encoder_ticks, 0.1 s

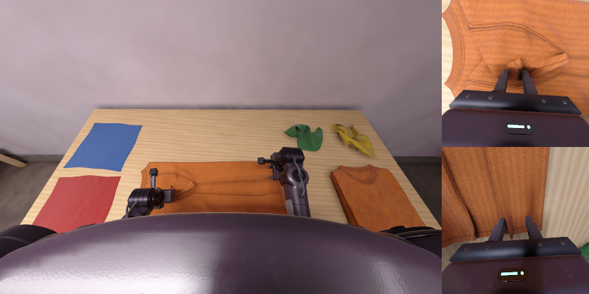R joints -17 -1 4 115 1 -92 -94, 388 -244 834, 12 0 -99, 99 -1 12, 44. L joints -47 -5 5 132 -5 -66 -2, 290 235 832, 33 0 -95, 0 -100 0, 30. Torso joints 800. Base. Head 0 58. Camera 120 0 1497, 53 0 -85, 0 -100 0
1860,2031,2089,3358,2057,1007,974,44,1516,1987,2100,3549,1991,1298,2022,30,800,0,0,2048,2048,2709

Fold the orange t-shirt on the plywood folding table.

1881,2052,2045,3338,2063,965,1017,44,1518,1993,2095,3552,1998,1270,2023,30,800,0,0,2048,2048,2709
